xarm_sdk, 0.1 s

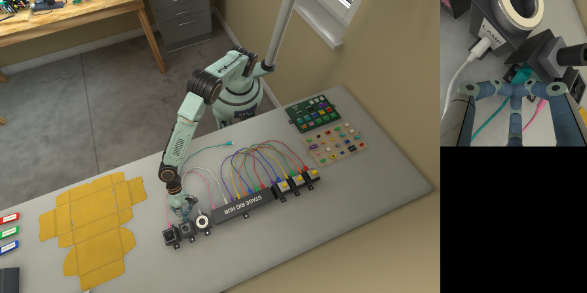R 501 -515 38, 59 -10 -80, 19 -95 25, 0, tips 0 -8 133, 5 3 132, -6 8 136. Base. Camera 705 -378 1019, -42 13 -90, 38 92 -4
arm.set_servo_cartesian([501.5, -514.5, 38.0, 162.5, -32.6, 21.0])
arm.set_gripper_position(0)
arm.move_thumb(0.0, -7.6, 133.4)
arm.move_index(5.3, 3.3, 131.9)
arm.move_middle(-6.2, 8.0, 136.1)
base.move(0.0, 0.0, 0.0)

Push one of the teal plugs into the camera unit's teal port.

arm.set_servo_cartesian([500.6, -512.9, 39.0, 162.4, -32.7, 21.1])
arm.set_gripper_position(91)
arm.move_thumb(0.0, 10.3, 118.5)
arm.move_index(-14.3, -8.7, 111.7)
arm.move_middle(17.2, -10.2, 108.6)
